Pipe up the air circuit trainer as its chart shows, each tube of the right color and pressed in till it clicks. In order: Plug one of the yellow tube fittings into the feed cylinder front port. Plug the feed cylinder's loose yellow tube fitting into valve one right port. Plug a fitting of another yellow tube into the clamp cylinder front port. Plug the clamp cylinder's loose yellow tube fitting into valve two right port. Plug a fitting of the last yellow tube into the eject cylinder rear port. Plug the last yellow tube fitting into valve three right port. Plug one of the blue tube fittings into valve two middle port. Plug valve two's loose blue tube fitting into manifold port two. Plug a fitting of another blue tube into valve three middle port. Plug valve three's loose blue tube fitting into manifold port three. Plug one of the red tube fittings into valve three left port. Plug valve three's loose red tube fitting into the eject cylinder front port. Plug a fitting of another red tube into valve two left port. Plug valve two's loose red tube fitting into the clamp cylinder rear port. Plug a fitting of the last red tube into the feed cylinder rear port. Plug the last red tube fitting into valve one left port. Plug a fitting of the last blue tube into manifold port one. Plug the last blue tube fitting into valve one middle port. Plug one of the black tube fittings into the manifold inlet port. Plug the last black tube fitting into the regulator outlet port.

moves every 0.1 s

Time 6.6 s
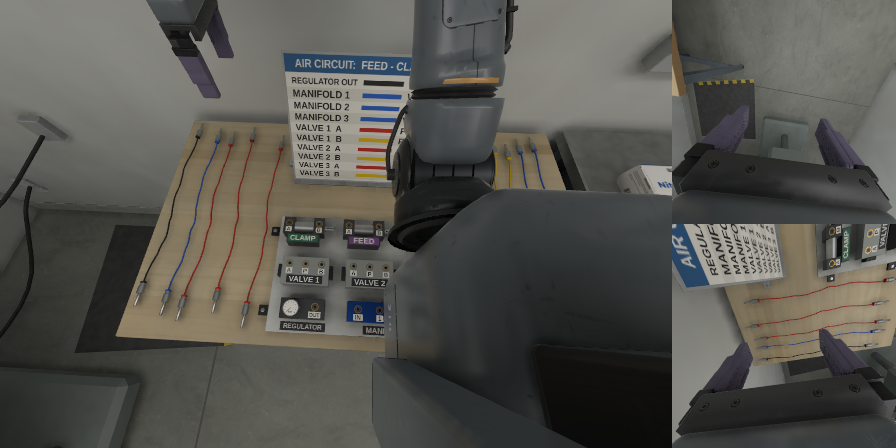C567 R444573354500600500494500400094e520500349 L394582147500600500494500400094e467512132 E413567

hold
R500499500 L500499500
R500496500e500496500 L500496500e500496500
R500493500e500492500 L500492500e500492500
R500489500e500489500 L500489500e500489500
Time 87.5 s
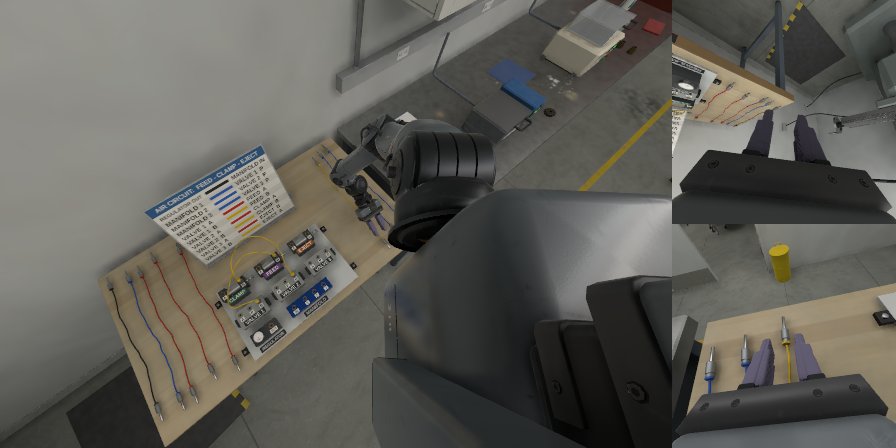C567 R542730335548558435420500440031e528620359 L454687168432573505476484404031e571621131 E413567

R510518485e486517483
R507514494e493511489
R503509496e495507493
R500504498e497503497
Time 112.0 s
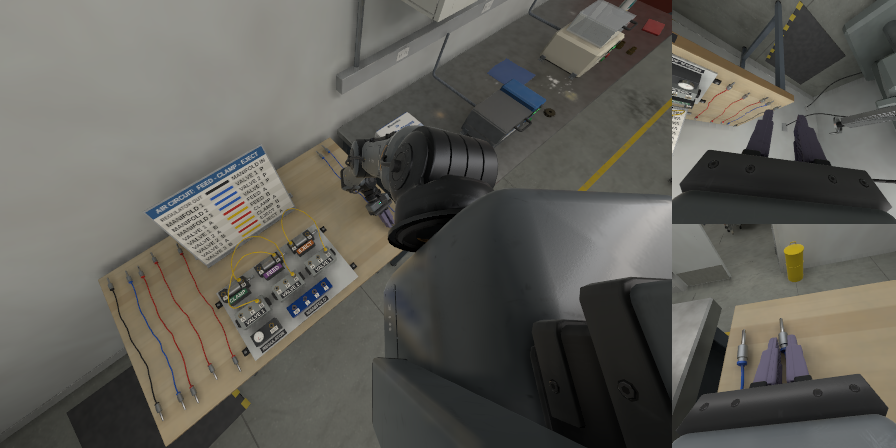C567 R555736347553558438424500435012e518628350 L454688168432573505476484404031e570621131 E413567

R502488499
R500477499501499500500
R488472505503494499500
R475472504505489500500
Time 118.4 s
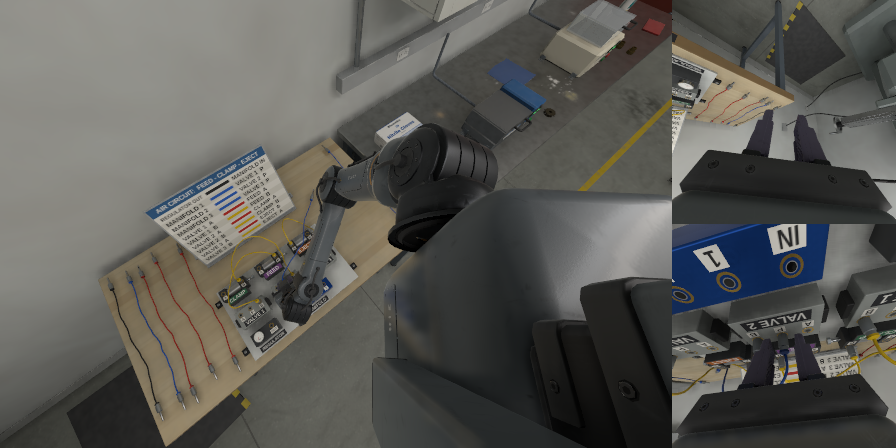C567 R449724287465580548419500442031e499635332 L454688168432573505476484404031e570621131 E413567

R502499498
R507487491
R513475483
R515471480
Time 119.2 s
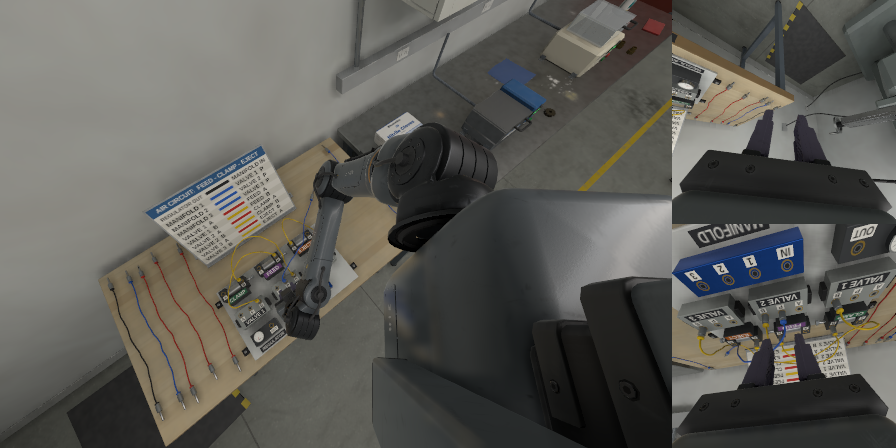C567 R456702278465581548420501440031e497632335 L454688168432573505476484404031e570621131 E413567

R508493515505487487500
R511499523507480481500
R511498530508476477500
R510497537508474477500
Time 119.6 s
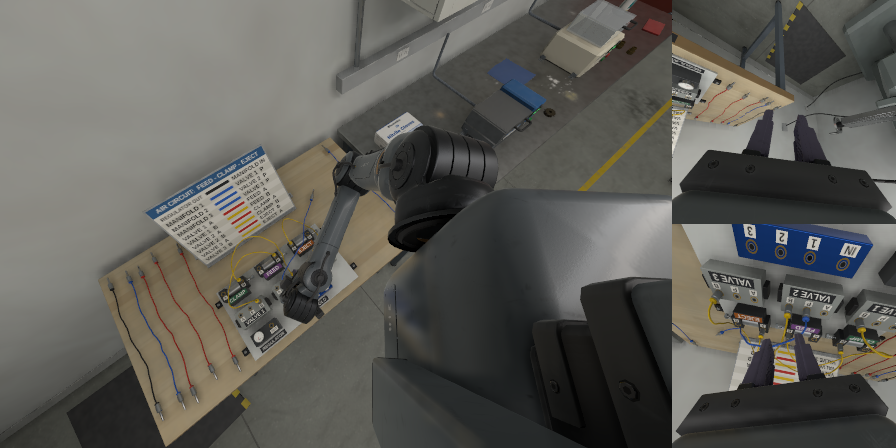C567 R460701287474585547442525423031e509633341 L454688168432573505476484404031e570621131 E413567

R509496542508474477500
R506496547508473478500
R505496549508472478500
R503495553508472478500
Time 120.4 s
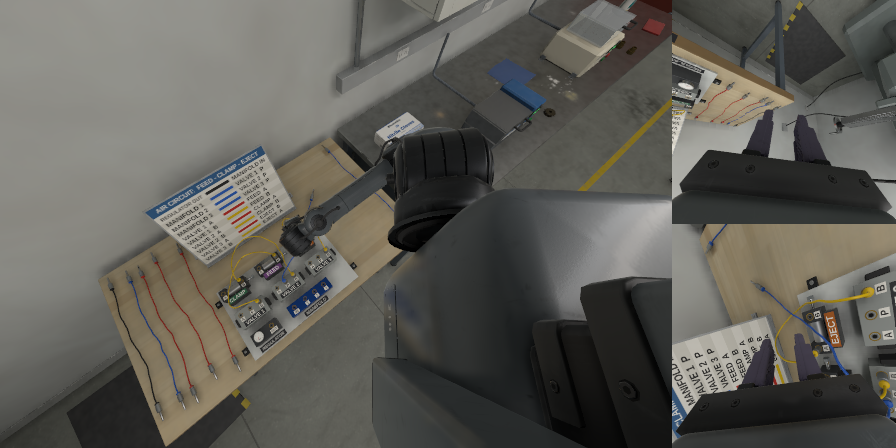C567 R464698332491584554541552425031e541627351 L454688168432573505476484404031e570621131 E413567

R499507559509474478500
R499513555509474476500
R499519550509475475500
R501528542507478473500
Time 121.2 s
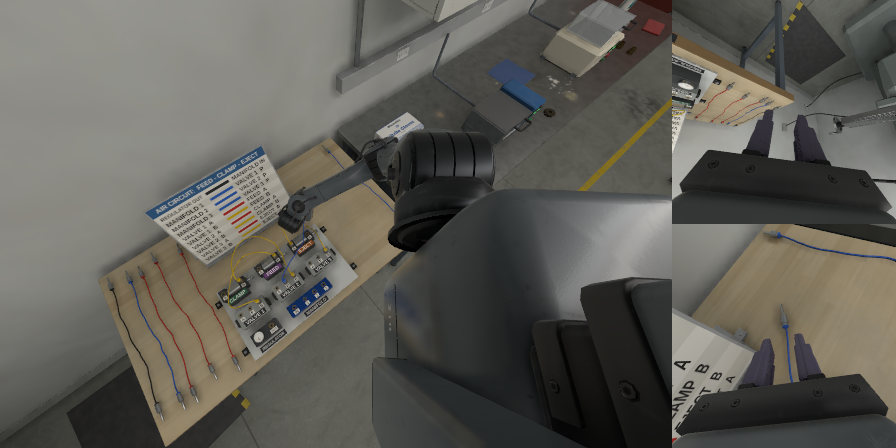C567 R466722366513573567598501479031e529629350 L454688168432573505476484404031e570621131 E413567

R501518503
R501510505
R500506503
hold
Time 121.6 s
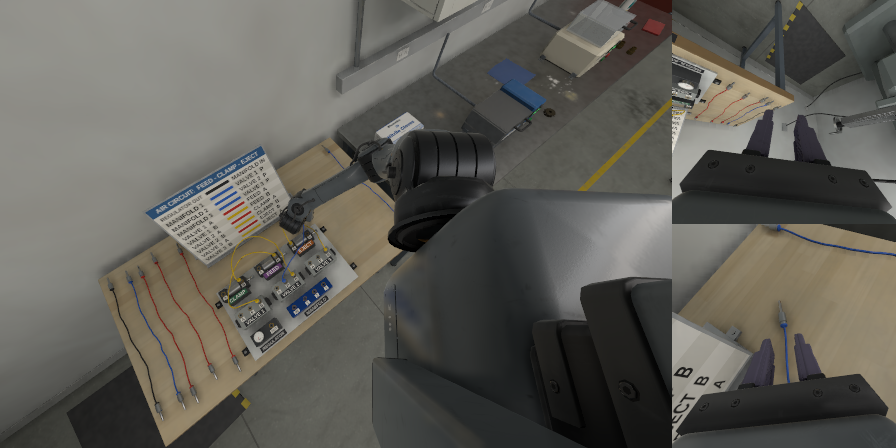C567 R466726367513573567598500480031e525629349 L454688168432573505476484404031e570621131 E413567

hold
hold
R504509517508498498500
R508517533515496496500
R506518533511496498500
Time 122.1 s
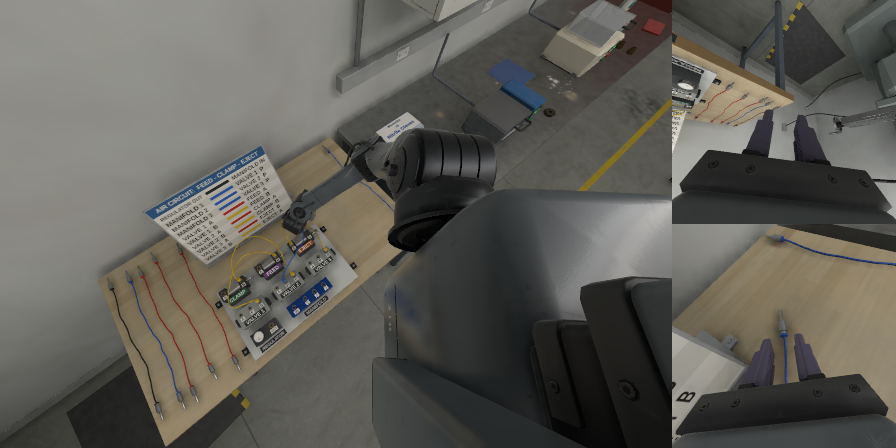C567 R468730374514565575598499483031e519628350 L454688168432573505476484404031e570621131 E413567

R504518522
R503514511
R500508504500500500469
R500504501
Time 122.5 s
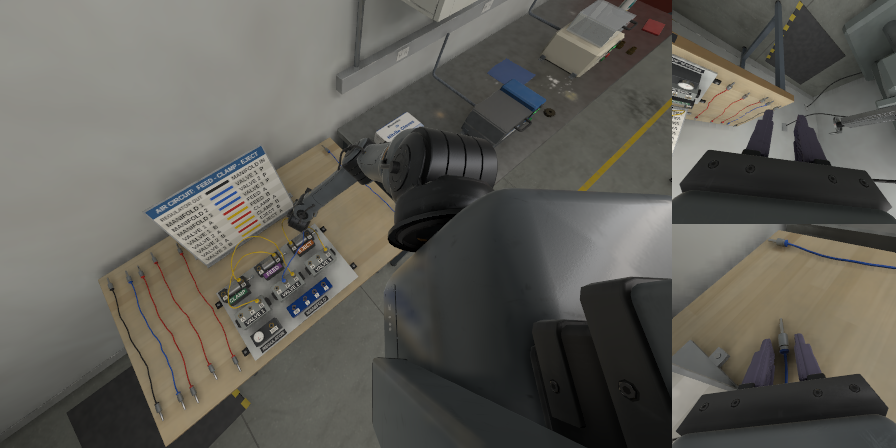C567 R469736381512562578599500484031e515629348 L454688168432573505476484404031e570621131 E413567

hold
hold
hold
hold
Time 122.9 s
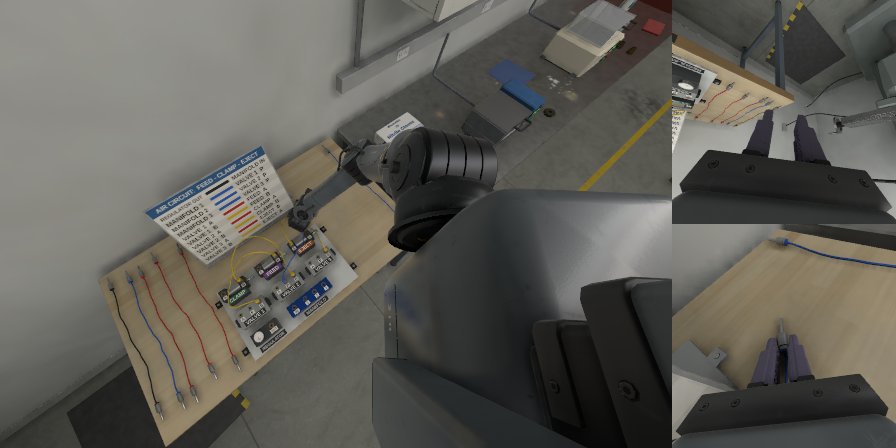C567 R469736381512562577599500484013e515629348 L454688168432573505476484404031e570621131 E413567

hold
hold
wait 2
R500488500
R499476499499501501500
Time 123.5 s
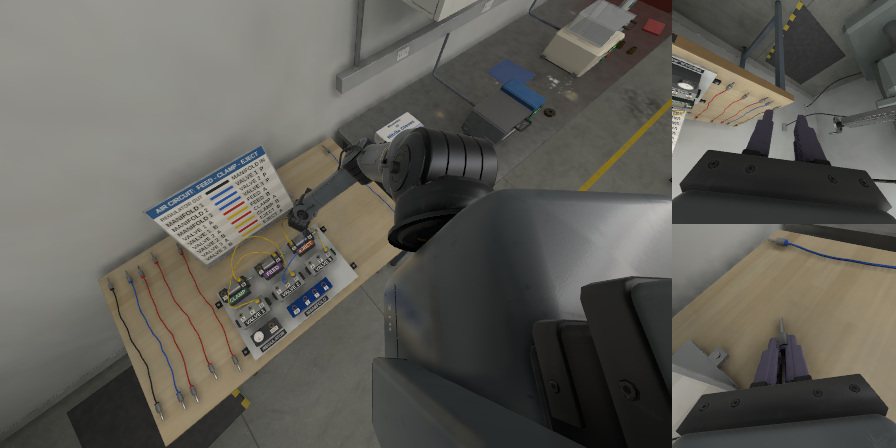C567 R469734381512562577599500484012e516628349 L454688168432573505476484404031e570621131 E413567

R495471497496503509500
R491470492492506517500
R488465485488508524500
R485459479485509529500
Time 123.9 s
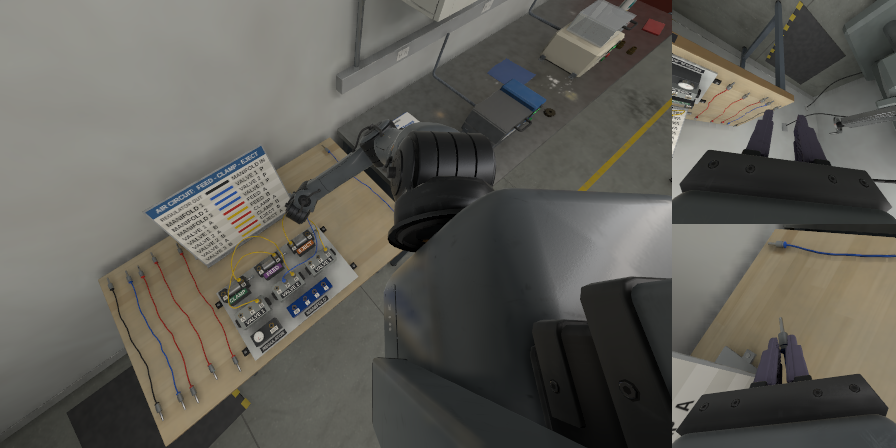C567 R466720377502572569595520475012e529621358 L454688168432573505476484404031e570621131 E413567

R486458472483508530500e537471521
R488459465482507530500e531467521
R491462455480506530500e527464519
R495466447478506528500e519461519
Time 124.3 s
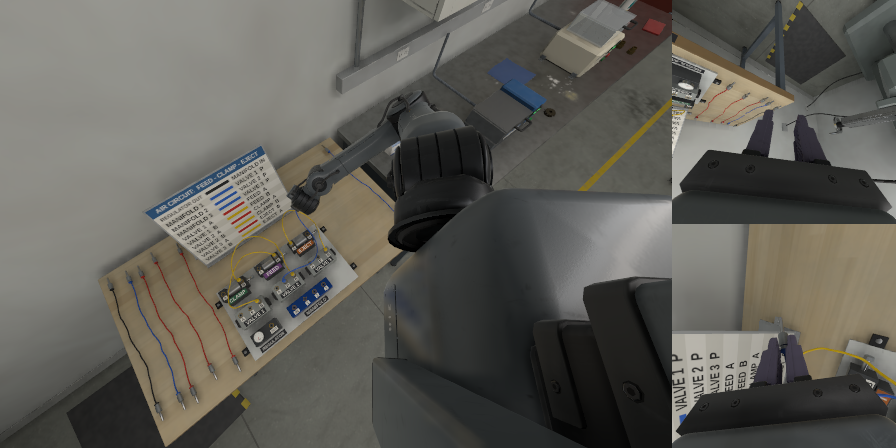C567 R461704365477582552577548459012e544607366 L454688168432573505476484404031e570621131 E413567

R499471441478505526500e510465516
R501475438478503523500e509478508
R506481436478503520500e514495499
R509486436478503517500
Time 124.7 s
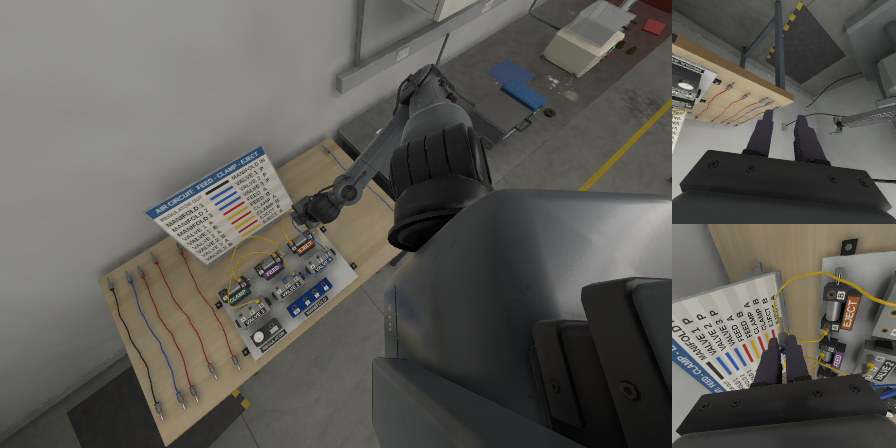C567 R461691335446581524552554434012e549598370 L454688168432573505476484404031e570621131 E413567

R511491436479503513500
R513495436480504510500
R516500436479505508500
R518505437478506505500
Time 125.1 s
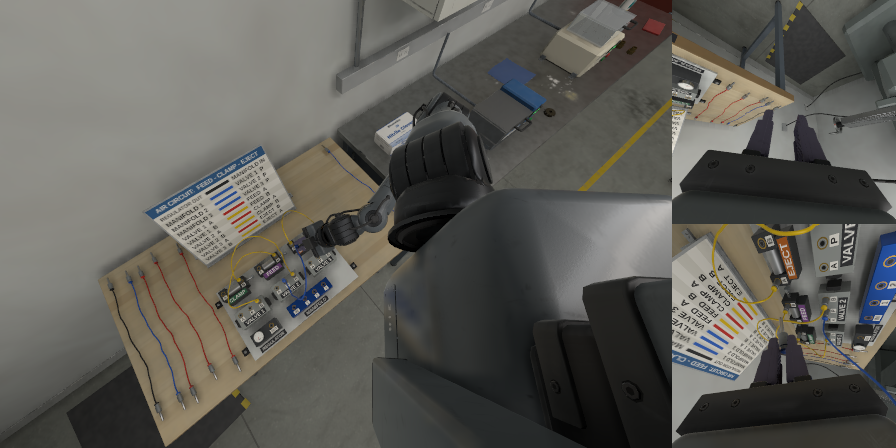C567 R465688310435576505540541418012e560609360 L454688168432573505476484404031e570621131 E413567

R521511439478509500500
R523516443478512496500
R521519455480514493500
R517521470484514492500
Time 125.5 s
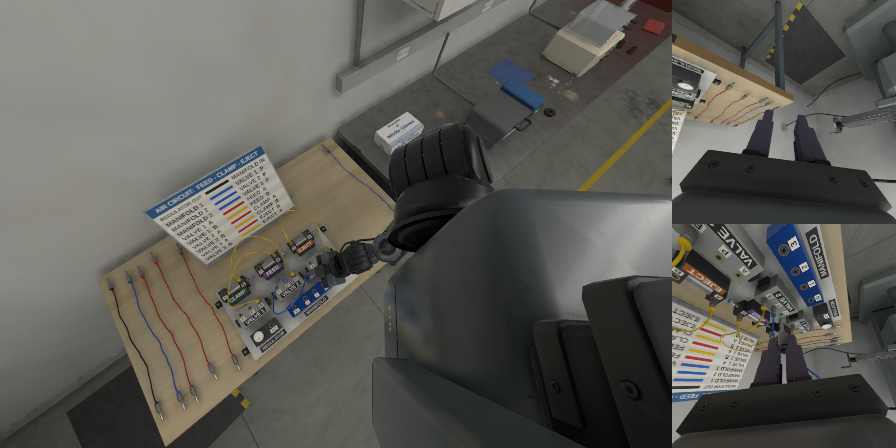C567 R475694283436576490523507403012e570620344 L454688168432573505476484404031e570621131 E413567

R510530485491508494500
R504538496
R500532501
R499521500
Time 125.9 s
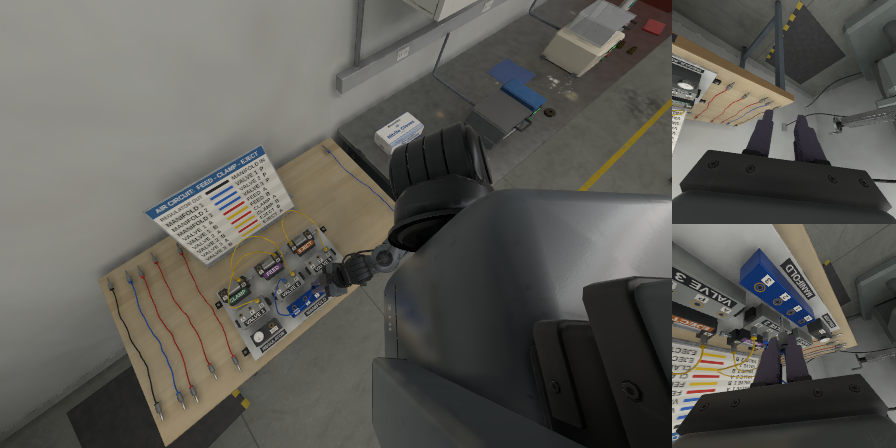C567 R478708279439578489516498401012e570625338 L454688168432573505476484404031e570621131 E413567

R498512500
R496506500
hold
hold
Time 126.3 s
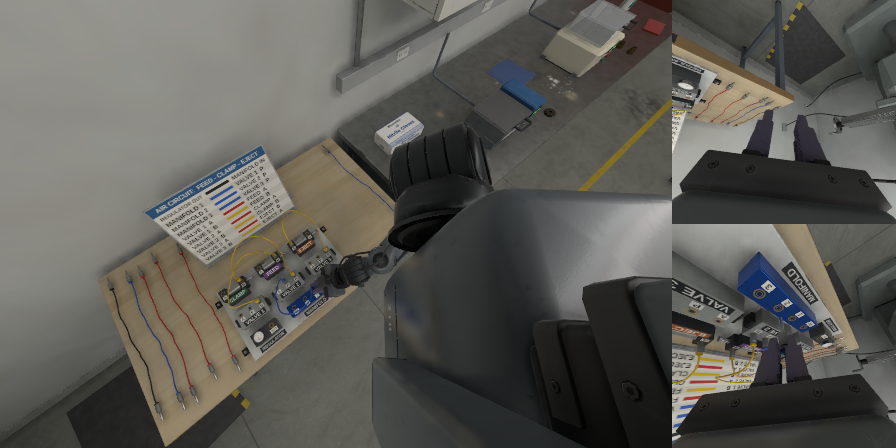C567 R476711279439578489516498401012e569627337 L454688168432573505476484404031e570621131 E413567

hold
R500501500
R500506500
R501509500
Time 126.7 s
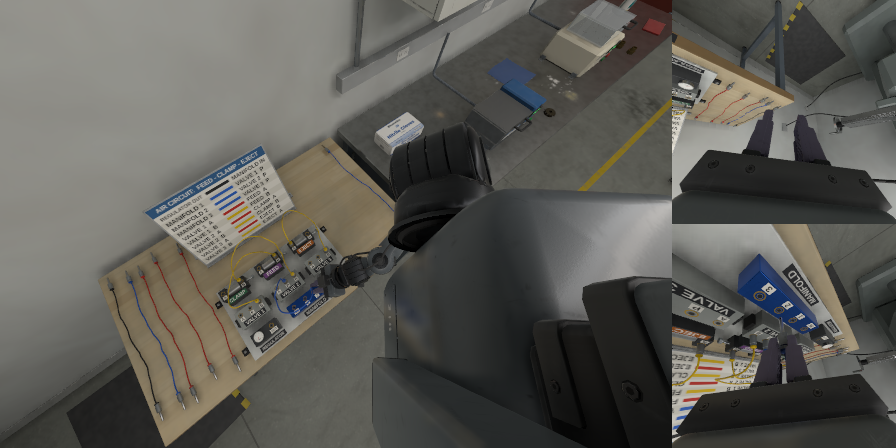C567 R476713279439579489516499401012e569627337 L454688168432573505476484404031e570621131 E413567

R501509500
R501507500
R500506500
R500507500
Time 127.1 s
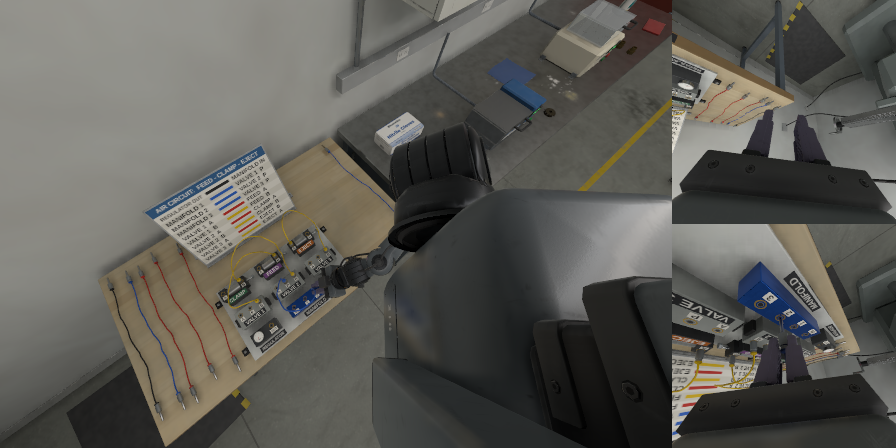C567 R477716279439579489516499401012e568628336 L454688168432573505476484404031e570621131 E413567

hold
R500501500
hold
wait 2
R500510500
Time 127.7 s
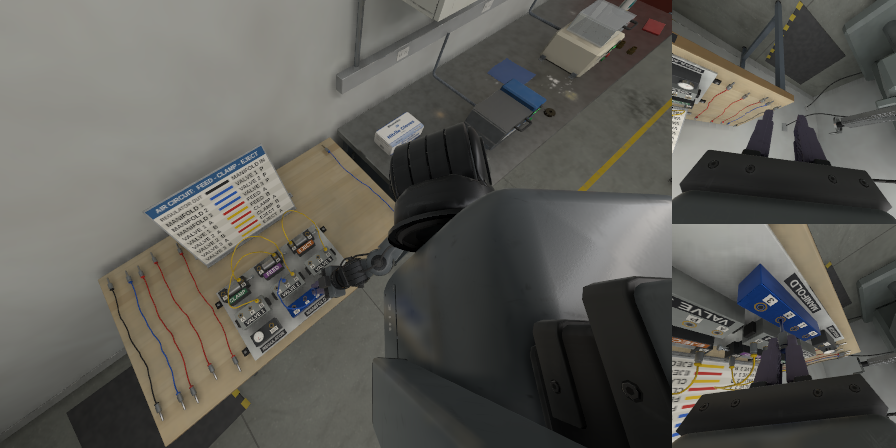C567 R477717279439579489516498401012e568628335 L454688168432573505476484404031e570621131 E413567

R500519500
R500523500e493508493
R501528500e491510492
R501523500e493509492
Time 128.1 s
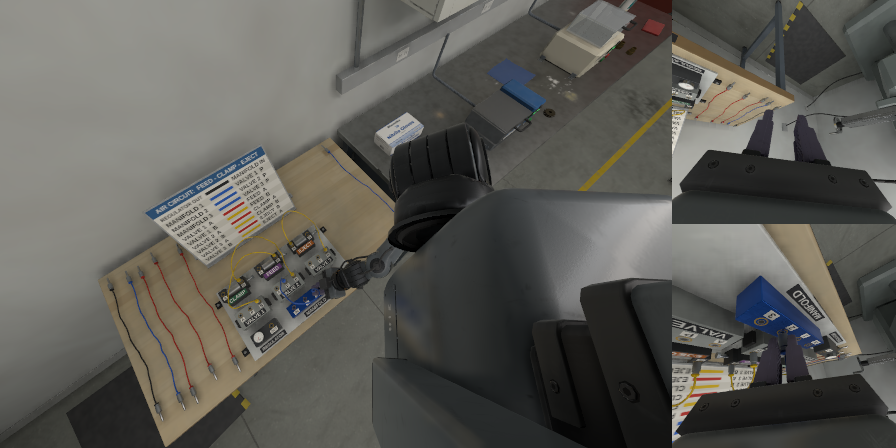C567 R477724279437577488516498401013e566631333 L454688168432573505476484404031e570621131 E413567

R501516500e495506495
Re495506496
hold
R501516500
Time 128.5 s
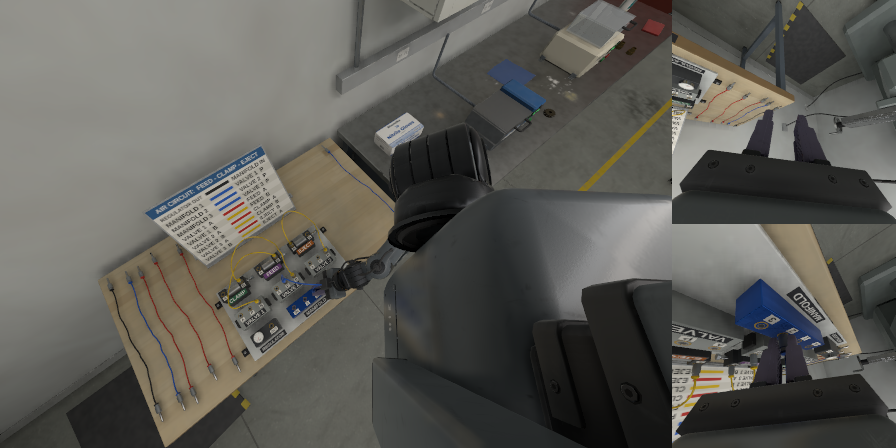C567 R476724279436576488516498401012e566631332 L454688168432573505476484404031e570621131 E413567

hold
hold
R500507500501500498500
R500501500500500499500
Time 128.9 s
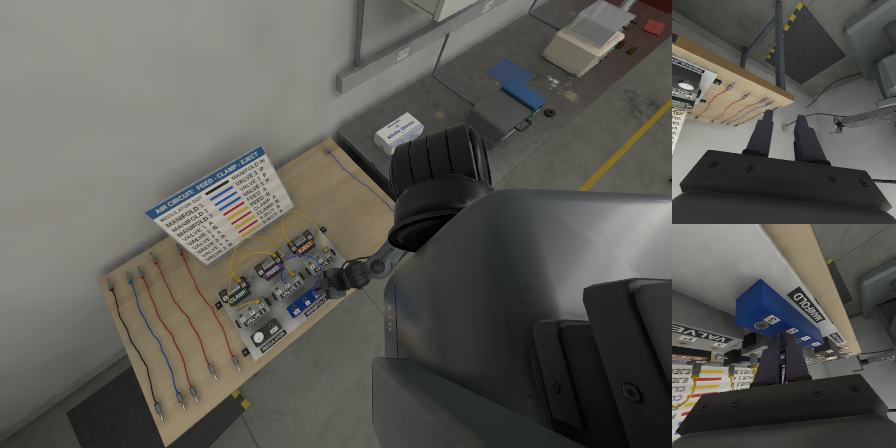C567 R477724279436576488516499401012e567631333 L454688168432573505476484404031e570621131 E413567

R500499500
R500499500500500500500
hold
hold
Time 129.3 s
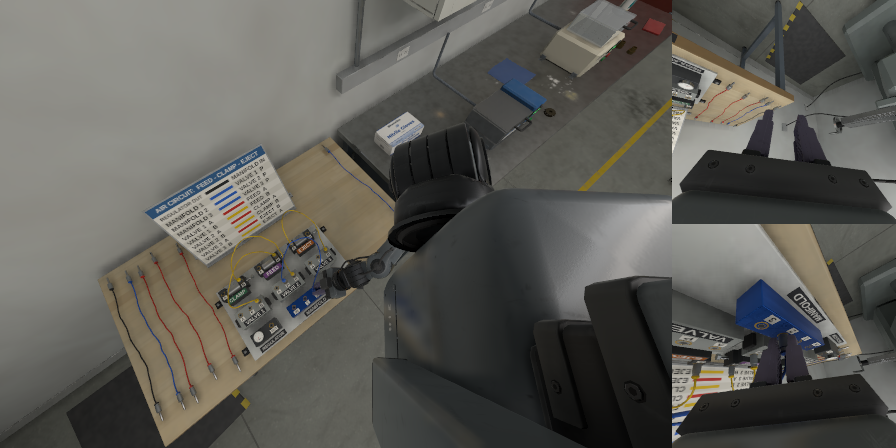C567 R477724279436576489516499401012e567630333 L454688168432573505476484404031e570621131 E413567

hold
hold
hold
hold
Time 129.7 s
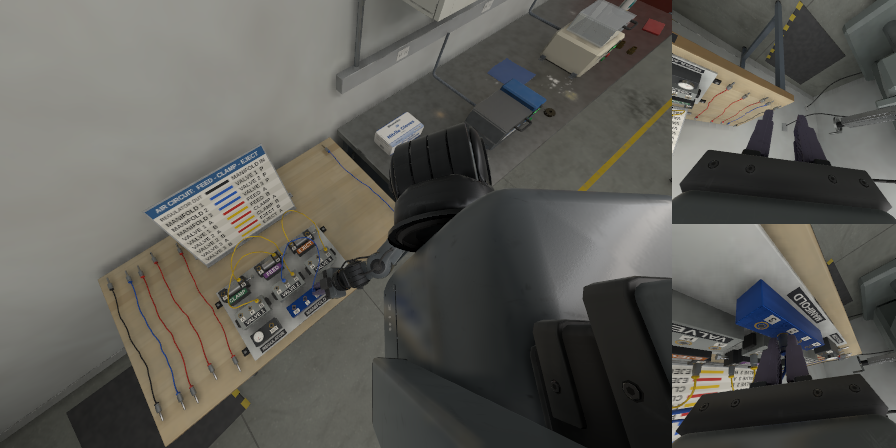C567 R477724279436576489516499401012e567631333 L454688168432573505476484404031e570621131 E413567

hold
hold
hold
hold
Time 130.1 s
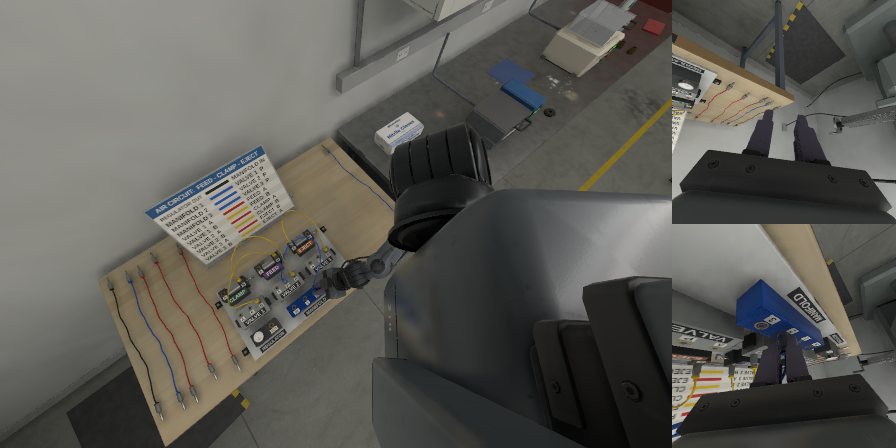C567 R477724279436576489516499401012e567631333 L454688168432573505476484404031e570621131 E413567

hold
hold
hold
hold
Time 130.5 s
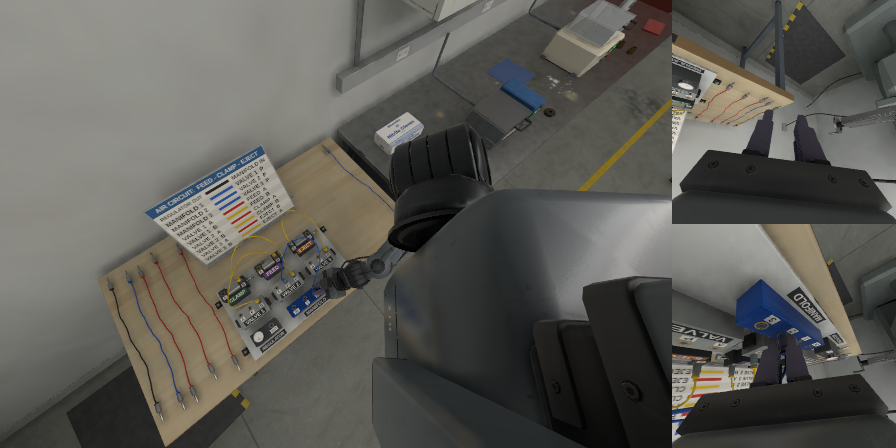C567 R477724279436576489516499401012e567631333 L454688168432573505476484404031e570621131 E413567

hold
hold
hold
hold
R500499500500500501519
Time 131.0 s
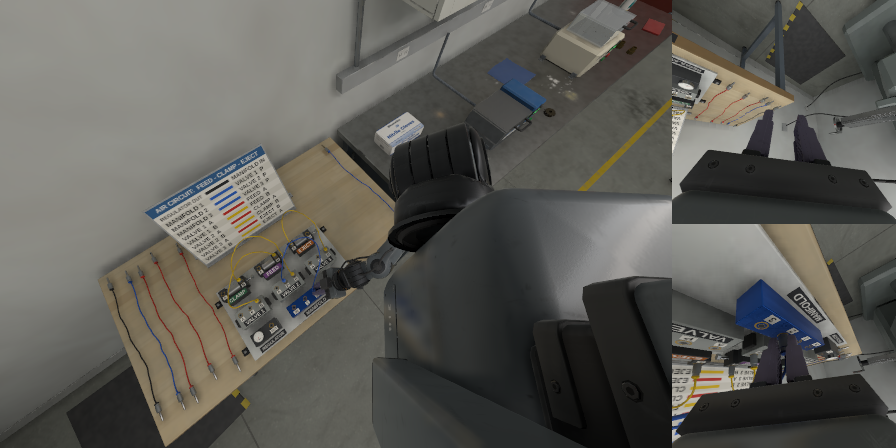C567 R477724279436576489516499401012e567631333 L454688168432573505476484404031e570621131 E413567

hold
hold
R499499500499500500500
hold
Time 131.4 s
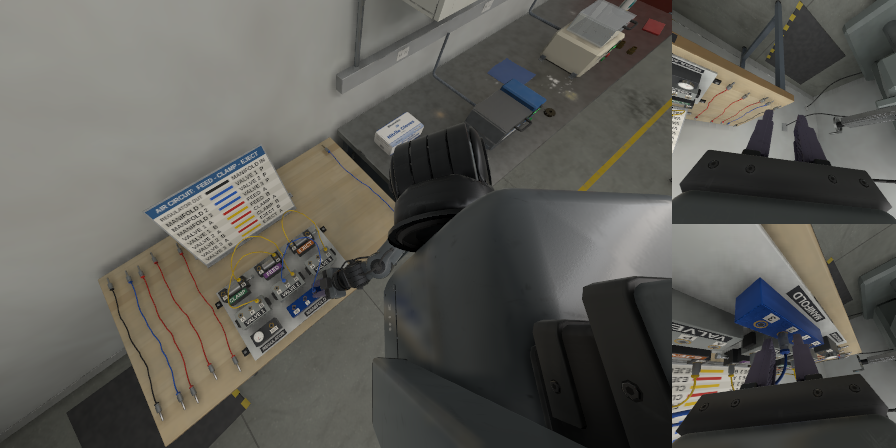C567 R476724279436576488516498401032e567630333 L454688168432573505476484404031e570621131 E413567

hold
R501500500
R507487501
R517468503
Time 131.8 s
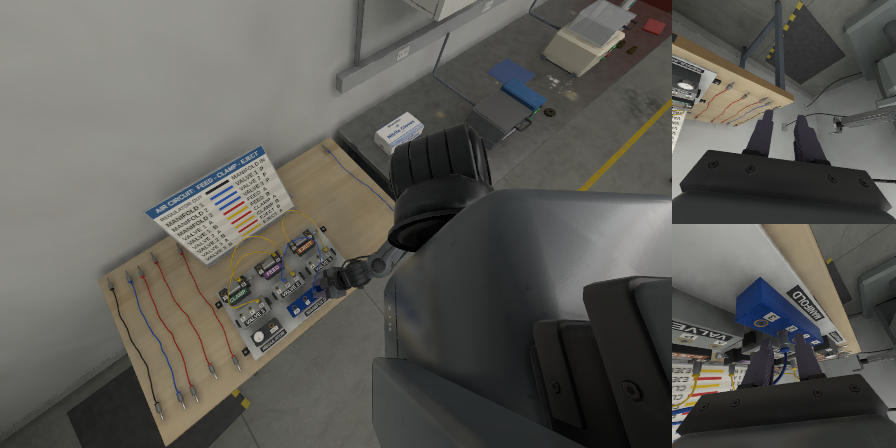C567 R477721279436576488516498401031e568629334 L454688168432573505476484404031e570621131 E413567

R518464506496497500500
R511472506488493501500
R506476510479489501500
R510474514473486498500e466450562
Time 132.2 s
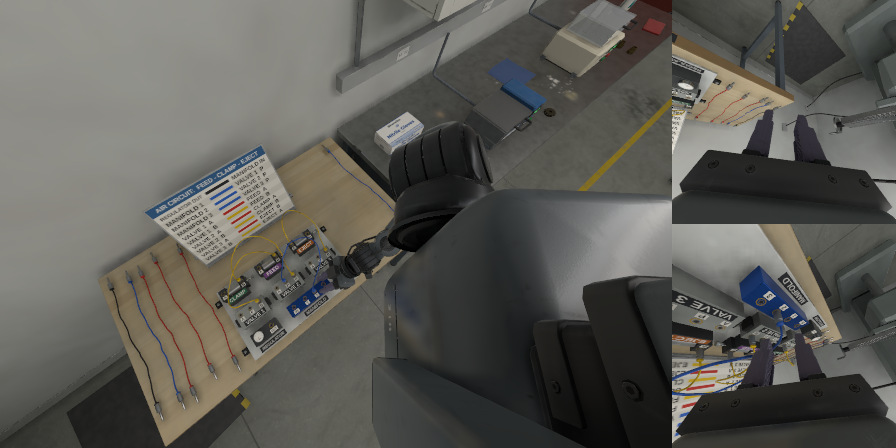C567 R483708282437572469525482405031e567615351 L454688168432573505476484404031e570621131 E413567

R517475523470487493500
R523478533470490487500
R529486541473493481500
R531493547478497476500
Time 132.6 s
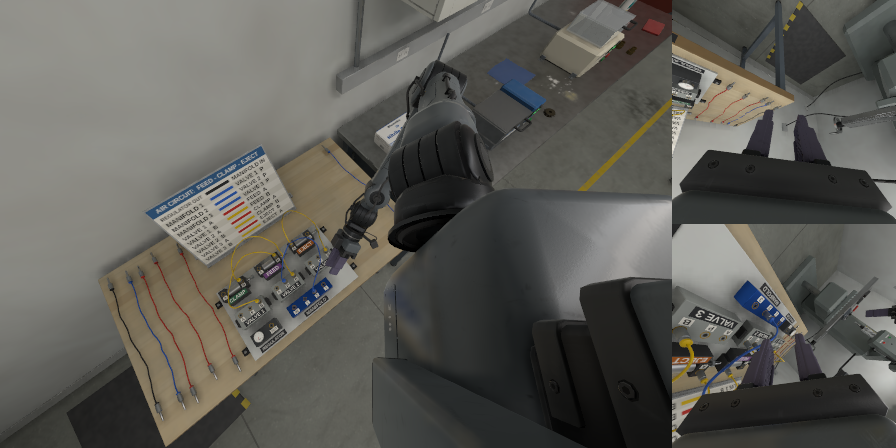C567 R493699295456559433531440426031e552592371 L454688168432573505476484404031e570621131 E413567

R532501549483501474500
R533507550487503472500
R533511550491505471500
R533514549494506471500
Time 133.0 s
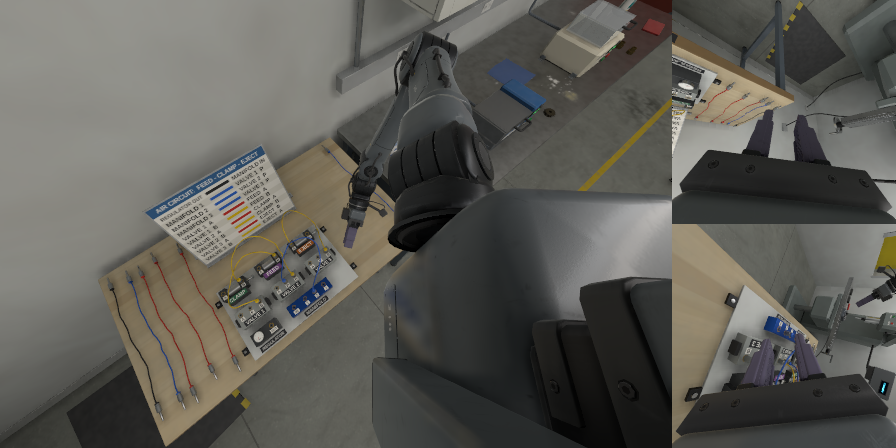C567 R506700314475557422503420440031e544584376 L454688168432573505476484404031e570621131 E413567

R535516548497506471500
R535518547499505471500
R536519547502505471500
R537520545505504470500
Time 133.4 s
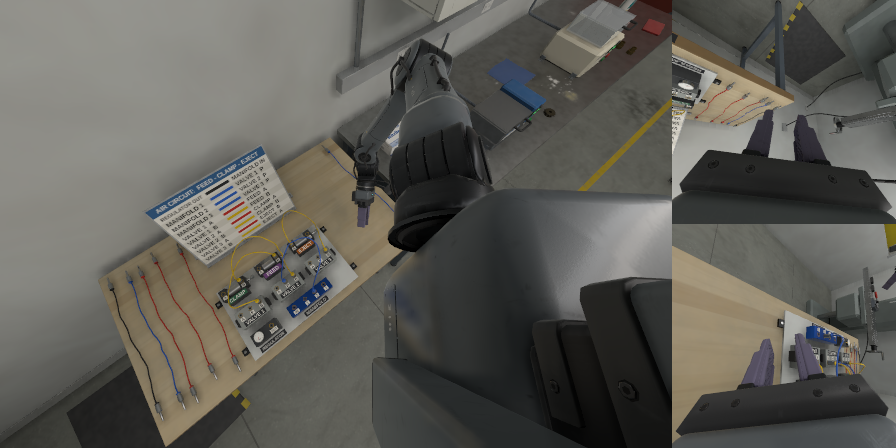C567 R523709338496562421458428445031e543588375 L454688168432573505476484404031e570621131 E413567

R539521545507503470500
R540522544510502471500
R542521542514499472500
R543520541518496472500
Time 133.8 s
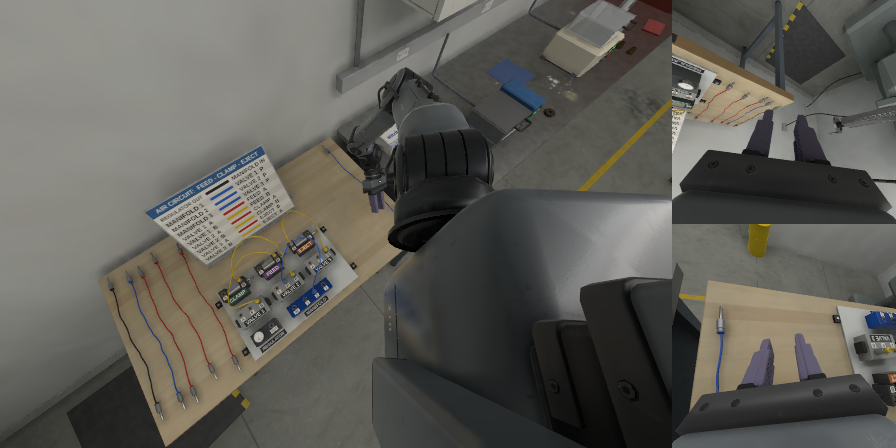C567 R541717357522568431430462440031e536601371 L454688168432573505476484404031e570621131 E413567

R538516536519494476500
R531512528518493481500
R522511517513494488500
R512514506506496495500
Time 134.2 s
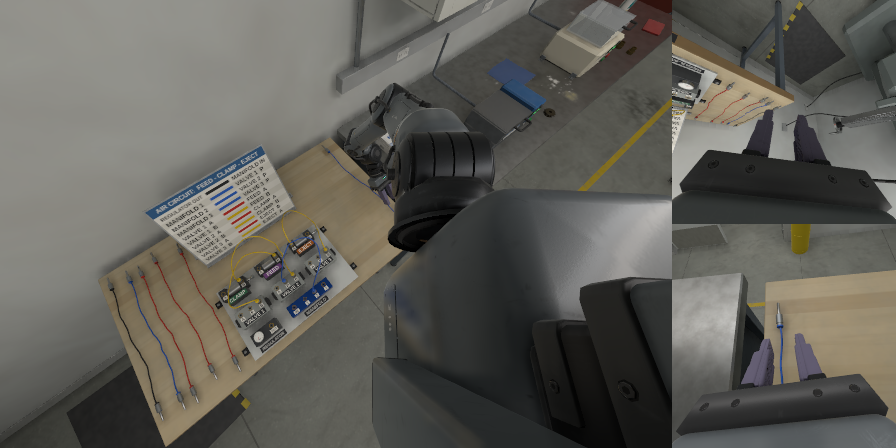C567 R554723369547573450428498430031e532607368 L454688168432573505476484404031e570621131 E413567

R506513499
R503509497
R502504499
R501502500
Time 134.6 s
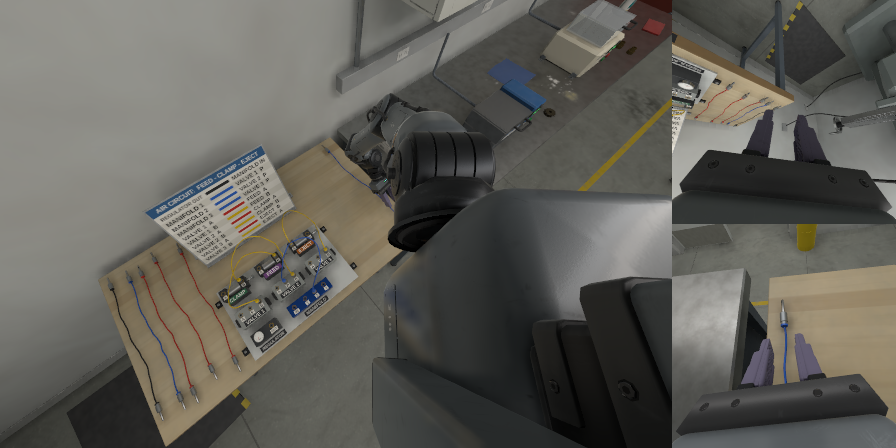C567 R556727369549573452430500429031e531611366 L454688168432573505476484404031e570621131 E413567

hold
hold
R501500499
R506503494498502498500e495509495
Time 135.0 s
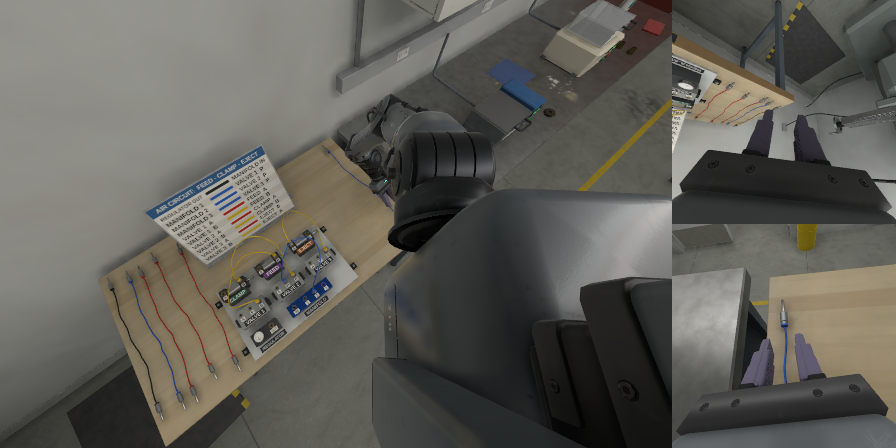C567 R556727369549573452430500429031e531611366 L454688168432573505476484404031e570621131 E413567

R511506489495503495500e485522484
R512508485494503494500
R513507486494503495500
R511510488496503496500
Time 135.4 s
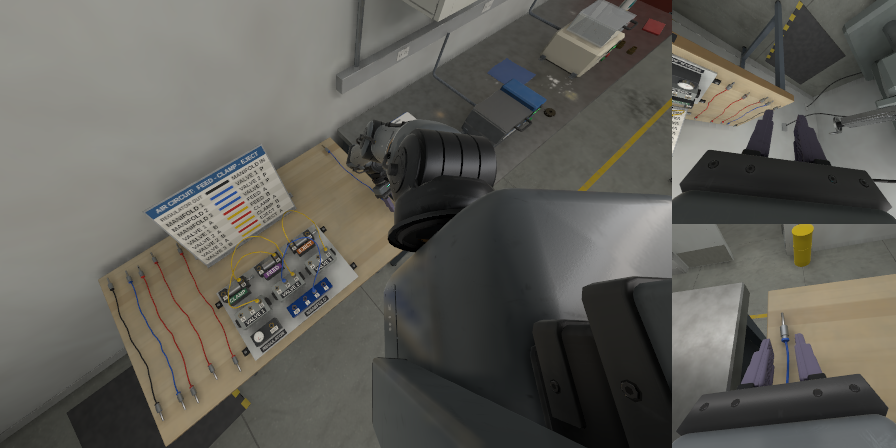C567 R562730363551565444426500432031e524624355 L454688168432573505476484404031e570621131 E413567

R509516489
R508516491
R507511495
R503506498
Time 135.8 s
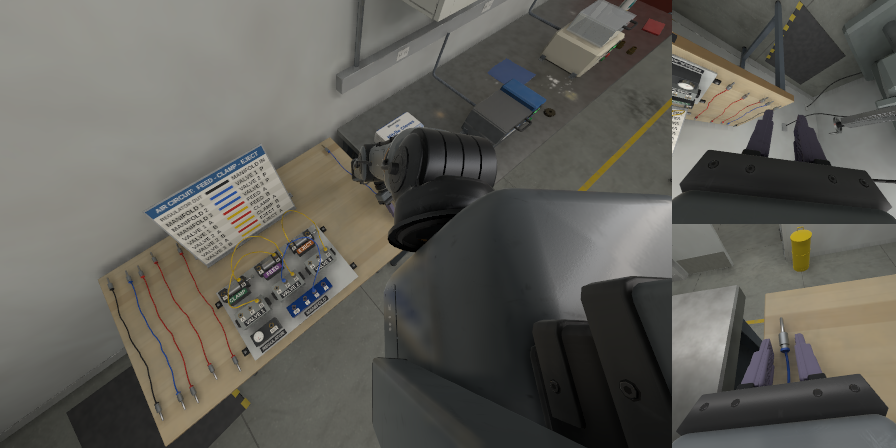C567 R565736359552563442425500433031e524630348 L454688168432573505476484404031e570621131 E413567

hold
R500501500
R500500500500500500469
R500500500
hold
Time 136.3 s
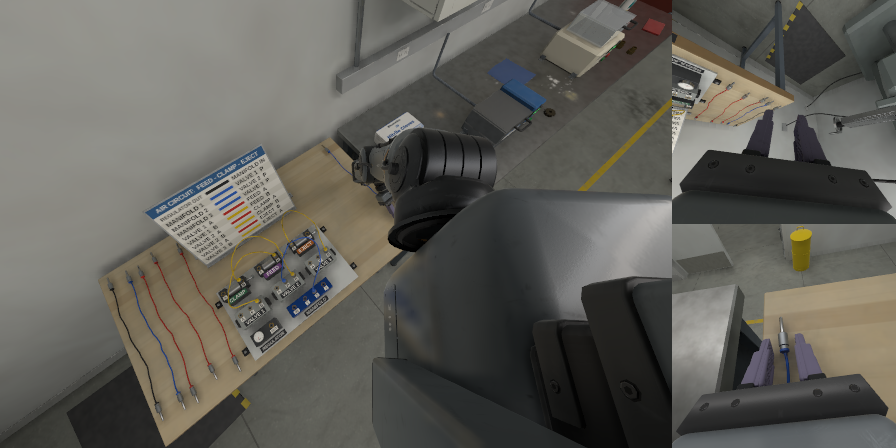C567 R565736359552563442425500433031e524631348 L454688168432573505476484404031e570621131 E413567

hold
hold
hold
hold
hold
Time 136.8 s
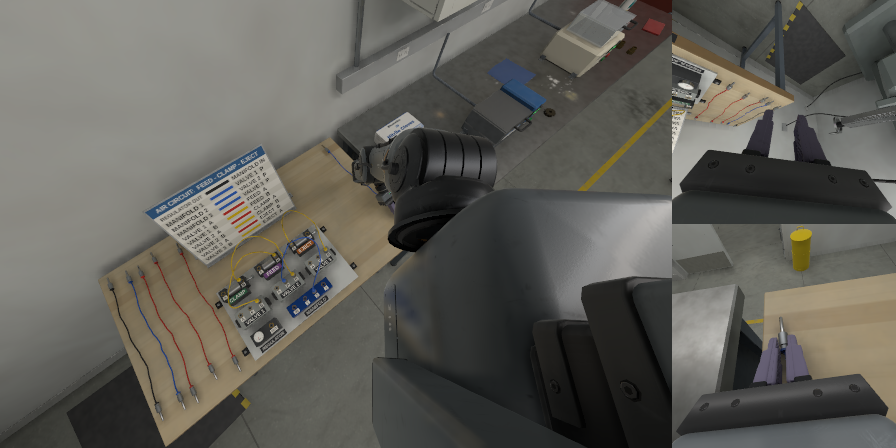C567 R565736359552563442425500433012e524631348 L454688168432573505476484404031e570621131 E413567

R500490501e500496505
R499480501500499501500e499496504
R496477498496495503500e499496505
R493481491490491505500e500491510
